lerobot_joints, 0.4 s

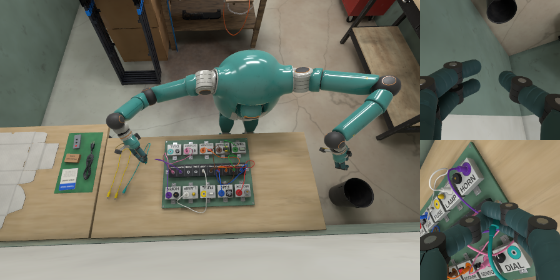R joints 6 69 51 96 93 -99 125, 395 -555 1006, 48 31 -82, -46 -71 -54, 0, tips 0 -5 143, 12 -1 144, -12 15 148. L joints 135 89 -115 124 75 -98 26, 448 421 1017, 19 61 -77, -87 46 15, 18, tips 0 18 145, 12 -17 146, -12 -18 147. Torso joints 435. Base. Camera 690 -234 1951, -38 1 -93, 3 100 -1
{"right_j1.pos": 5.6, "right_j2.pos": 69.2, "right_j3.pos": 51.2, "right_j4.pos": 96.0, "right_j5.pos": 92.8, "right_j6.pos": -98.6, "right_j7.pos": 125.0, "right_grip.pos": 0, "right_thumb_x.pos": 0.0, "right_thumb_y.pos": -5.5, "right_thumb_z.pos": 143.0, "right_index_x.pos": 11.5, "right_index_y.pos": -0.6, "right_index_z.pos": 143.5, "right_middle_x.pos": -11.5, "right_middle_y.pos": 15.2, "right_middle_z.pos": 147.6, "left_j1.pos": 135.0, "left_j2.pos": 88.6, "left_j3.pos": -115.2, "left_j4.pos": 123.7, "left_j5.pos": 75.3, "left_j6.pos": -97.6, "left_j7.pos": 25.8, "left_grip.pos": 15, "left_thumb_x.pos": 0.0, "left_thumb_y.pos": 17.9, "left_thumb_z.pos": 145.0, "left_index_x.pos": 11.5, "left_index_y.pos": -17.2, "left_index_z.pos": 146.5, "left_middle_x.pos": -11.5, "left_middle_y.pos": -17.8, "left_middle_z.pos": 146.8, "t1.pos": 435.5, "forward.pos": 0.0, "left.pos": 0.0, "turn_left.pos": 0.0}

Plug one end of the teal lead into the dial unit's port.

{"right_j1.pos": -10.6, "right_j2.pos": 74.4, "right_j3.pos": 53.1, "right_j4.pos": 100.6, "right_j5.pos": 109.7, "right_j6.pos": -96.0, "right_j7.pos": 155.7, "right_grip.pos": 0, "right_thumb_x.pos": 0.0, "right_thumb_y.pos": 11.1, "right_thumb_z.pos": 134.1, "right_index_x.pos": 11.5, "right_index_y.pos": -10.8, "right_index_z.pos": 137.6, "right_middle_x.pos": -11.5, "right_middle_y.pos": -7.0, "right_middle_z.pos": 137.4, "left_j1.pos": 135.3, "left_j2.pos": 88.8, "left_j3.pos": -115.1, "left_j4.pos": 123.8, "left_j5.pos": 75.3, "left_j6.pos": -97.7, "left_j7.pos": 25.7, "left_grip.pos": 15, "left_thumb_x.pos": 0.0, "left_thumb_y.pos": 18.2, "left_thumb_z.pos": 145.0, "left_index_x.pos": 11.5, "left_index_y.pos": -17.3, "left_index_z.pos": 146.8, "left_middle_x.pos": -11.5, "left_middle_y.pos": -18.2, "left_middle_z.pos": 146.9, "t1.pos": 435.0, "forward.pos": 0.1, "left.pos": -0.1, "turn_left.pos": 0.0}
